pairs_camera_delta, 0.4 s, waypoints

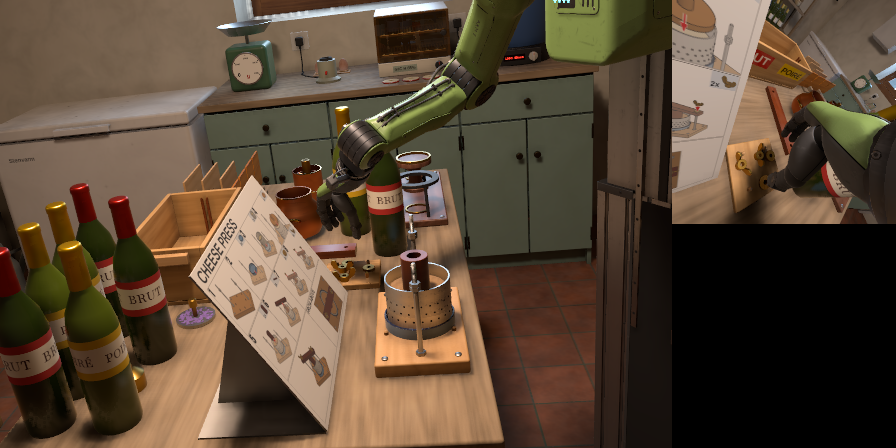R 14 8 1408, 24 85 47, -63 -23 74, 62, tips 15 8 124, 21 85 125, 4 86 125, -13 86 122. Base. Camera 1408, -12 -92 -37

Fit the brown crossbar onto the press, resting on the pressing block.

position x=-9 y=-1 z=+113 rotation rx=+7.7 ry=+18.3 rz=+15.8 grip=-1 thumb thumb_x=+0 thumb_y=-1 thumb_z=+0 index index_x=+0 index_y=+0 index_z=+0 middle middle_x=+0 middle_y=+0 middle_z=+0 ring ring_x=+0 ring_y=-1 ring_z=+0
